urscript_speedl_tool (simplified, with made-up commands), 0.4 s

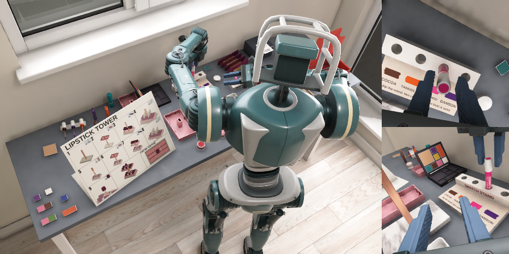R 197 1217 1208, -96 29 4, 5 0 100, 38. L 42 1246 1327, -10 99 10, 72 0 70, 29. Base. Camera 1366, 2 80 60, 100 -2 0

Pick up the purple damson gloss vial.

right: speedl(in_tool([0.018, -0.110, -0.100, 0.00, 0.00, 0.00]), a=5)
right: rq_move(168)
left: speedl(in_tool([0.010, -0.054, -0.095, 0.02, 0.03, -0.13]), a=5)
left: rq_move(188)
set_base([0.000, 0.000, 0.000])
